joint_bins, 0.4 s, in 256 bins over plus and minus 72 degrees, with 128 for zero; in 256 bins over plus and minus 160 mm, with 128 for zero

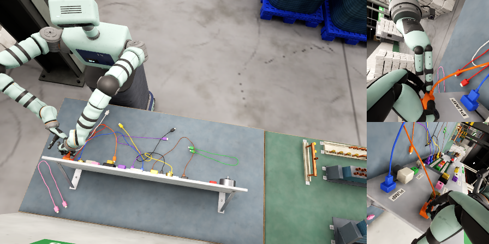R joints 103 56 -115 107 -14 -41 67, 613 -94 203, 94 -5 -34, 6 100 0, 62, tips 13 -11 103, 13 92 103, 5 37 62. L joints 123 20 -140 64 20 27 64, 635 -37 194, 44 1 -90, 0 100 1, 6, tips 14 -26 90, 15 -52 91, 5 -38 53. Torso joints 235. Base. Camera 764 527 1290, -36 0 -93, -15 99 6

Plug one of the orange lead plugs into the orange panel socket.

128 128 128 128 128 128 128 148 128 128 128 128 126 128 128 128 128 128 128 128 128 128 128 128 33 127 142 135 127 115 135 128 128 127 128 128 128 128
